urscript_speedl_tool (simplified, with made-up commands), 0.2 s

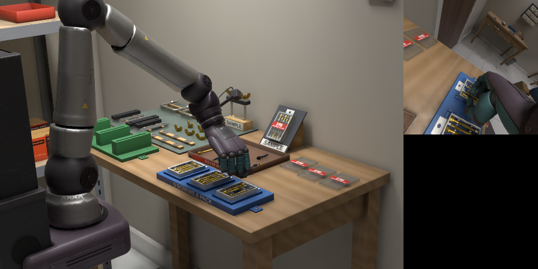R 56 603 1446, 2 100 8, 62 5 -79, 1, tips 18 35 106, 18 59 108, 6 43 74, -10 40 65, -21 39 60. Base. Camera 653, -1 32 95, 100 4 0

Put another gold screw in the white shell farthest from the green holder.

speedl(in_tool([0.129, -0.163, 0.014, 0.07, -0.05, 0.01]), a=5)
rq_move(253)
set_thumb([0.000, 0.000, 0.000])
set_index([0.000, 0.000, 0.000])
set_middle([0.000, 0.000, 0.000])
set_ring([0.000, 0.000, 0.000])
set_little([0.000, 0.000, 0.000])
set_base([0.000, 0.000, 0.00])
